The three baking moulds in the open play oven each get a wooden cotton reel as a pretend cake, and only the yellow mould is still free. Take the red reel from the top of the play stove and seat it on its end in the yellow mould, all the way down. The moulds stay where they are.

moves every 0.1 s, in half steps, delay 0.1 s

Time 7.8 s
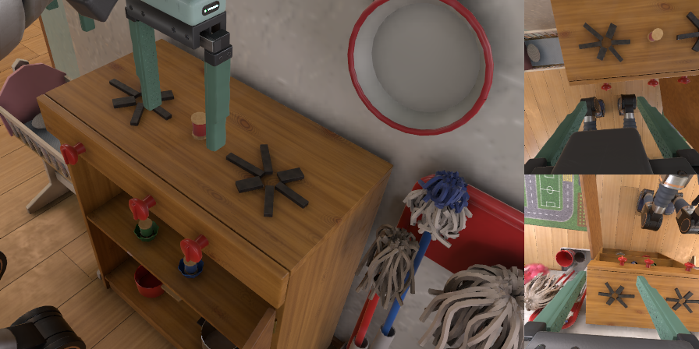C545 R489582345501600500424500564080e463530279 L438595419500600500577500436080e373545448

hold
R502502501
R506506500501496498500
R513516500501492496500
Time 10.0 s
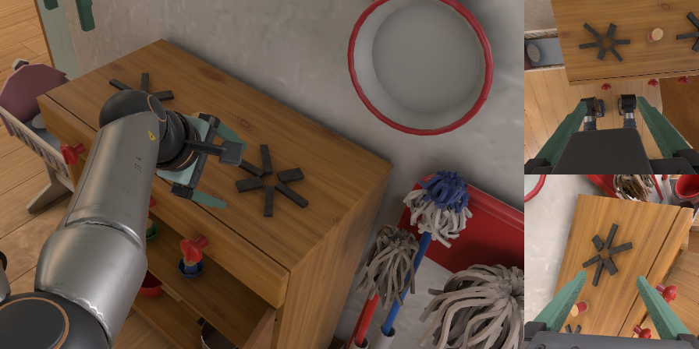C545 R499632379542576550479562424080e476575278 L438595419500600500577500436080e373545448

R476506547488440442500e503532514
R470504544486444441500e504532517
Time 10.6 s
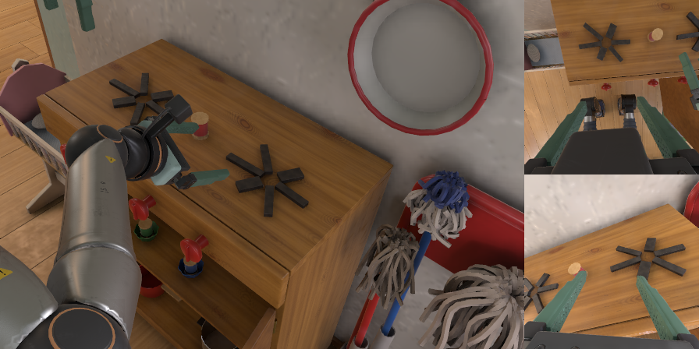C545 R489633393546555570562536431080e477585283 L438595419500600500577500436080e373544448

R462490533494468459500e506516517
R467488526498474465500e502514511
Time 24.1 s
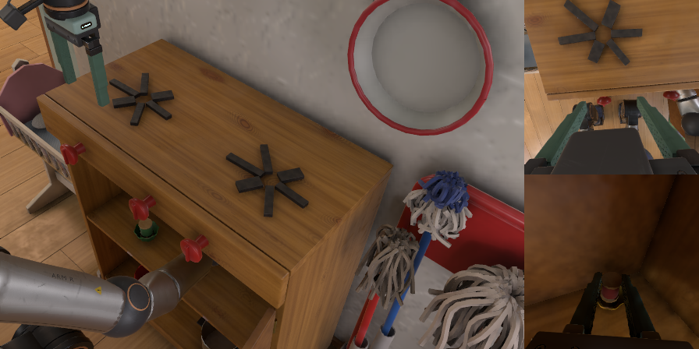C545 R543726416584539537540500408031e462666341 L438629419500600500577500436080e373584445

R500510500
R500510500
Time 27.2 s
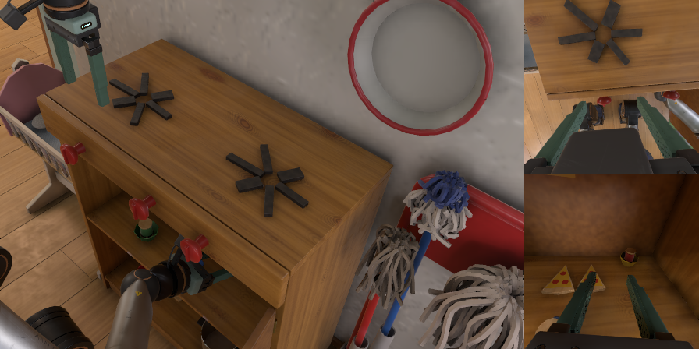C545 R502718402567539563568500427049e463665301 L438629419500600500577500436080e373584446

R447492493501462498500
R448490491500462500500
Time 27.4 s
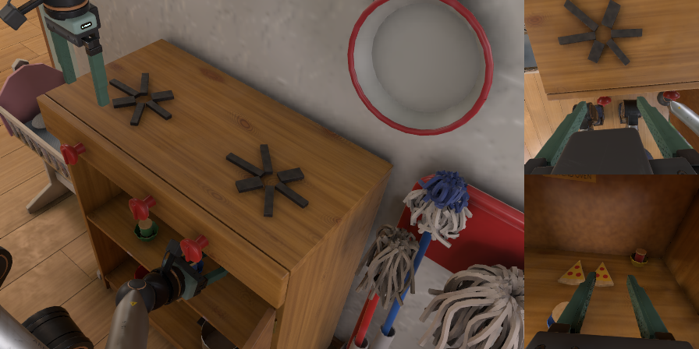C545 R496717401558539572578500437049e465662297 L438629419500600500577500436080e373584445

R449490489500462500500
R450488490500462500500
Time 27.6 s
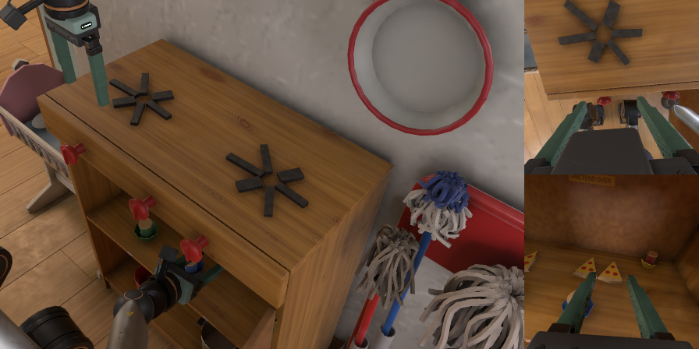C545 R491716400550539577584500445049e466658292 L438629419500600500577500436080e373584445

R451488488500462500500
R454486487502464501500
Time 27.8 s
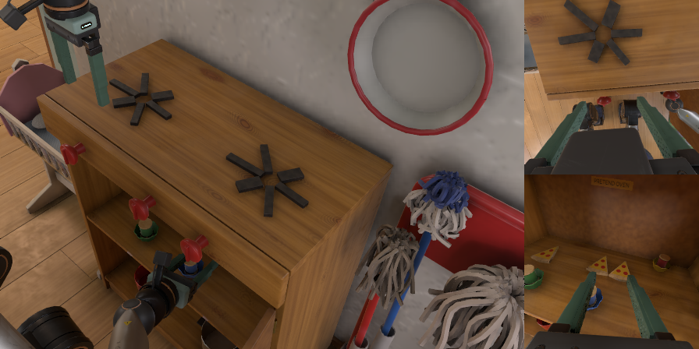C545 R485714399536539585592500461049e467654289 L438629419500600500577500436080e373584445

R453484482502464501500
R455482479502464501500
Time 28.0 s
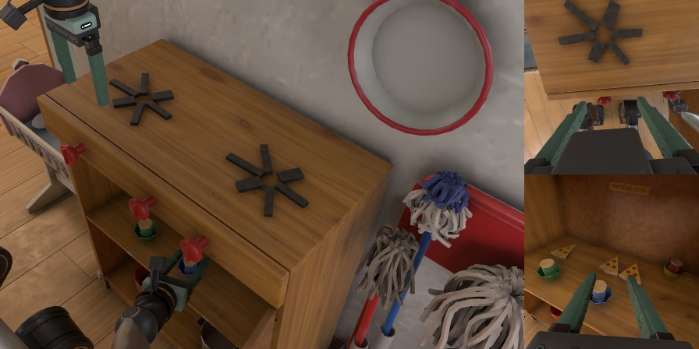C545 R479713397524539589596500474049e468651286 L438629419500600500577500436080e373584445

R457480478501464498500
R462482477501468498500
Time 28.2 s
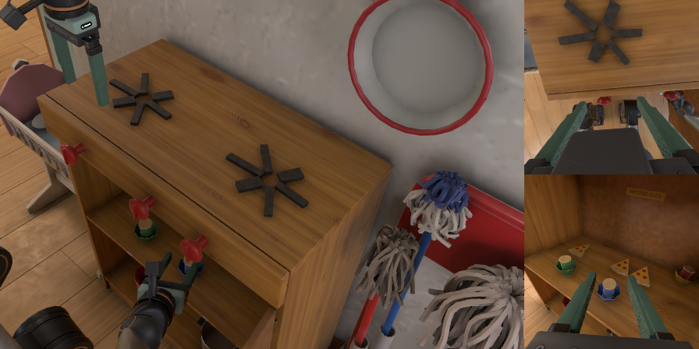C545 R475711394512539591599500487049e468647282 L438629419500600500577500436080e373584445

R470484482502476501500
R479488488501484503500
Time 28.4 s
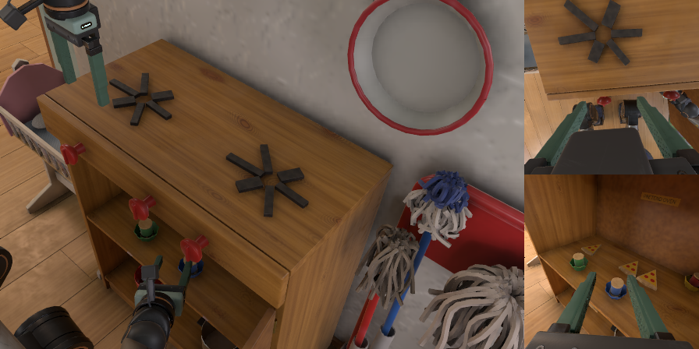C545 R471709391503539592600499497049e470642281 L438629419500600500577500436080e373584445

R489492494
R497496497500498500500
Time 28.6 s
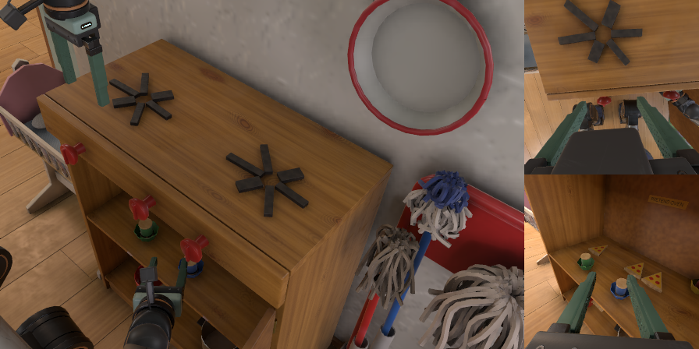C545 R470708390499539592600500502049e472639282 L438629419500600500577500436080e373584445

R498500499
hold
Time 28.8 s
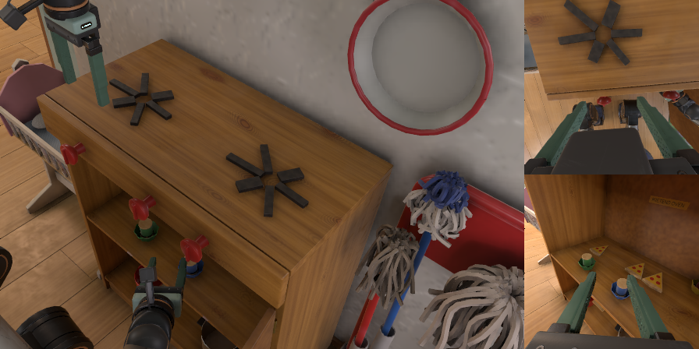C545 R469708390498539592600500502049e472638281 L438629419500600500577500436080e373584445

hold
hold
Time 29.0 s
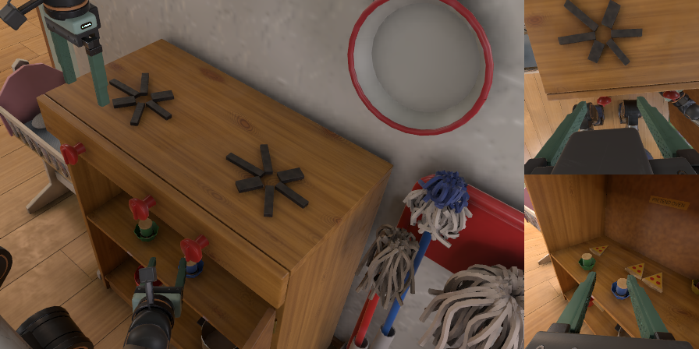C545 R469708390498539592600500502049e472638281 L438629419500600500577500436080e373584445

hold
hold
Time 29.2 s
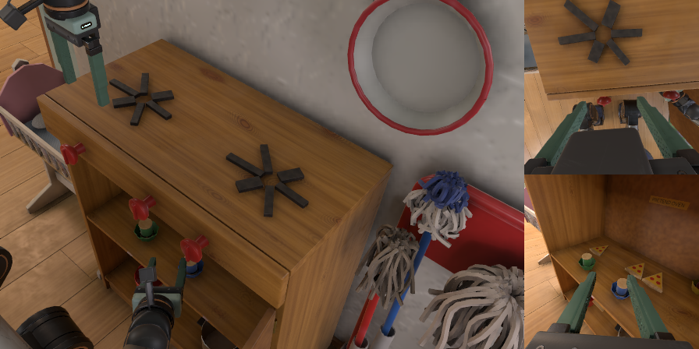C545 R469708390498539592600500502049e472638281 L438629419500600500577500436080e373584445

hold
hold
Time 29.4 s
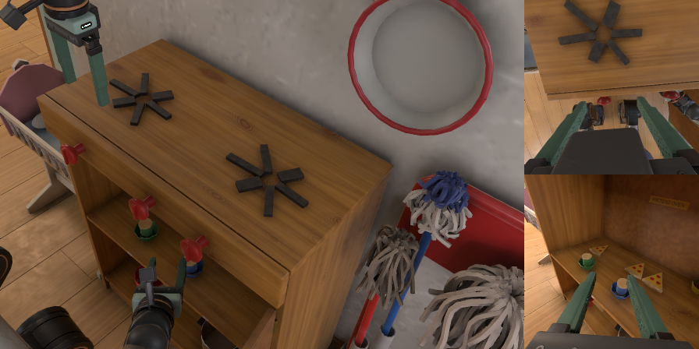C545 R469708390498539592600500502049e472638281 L438629419500600500577500436080e373584445

done
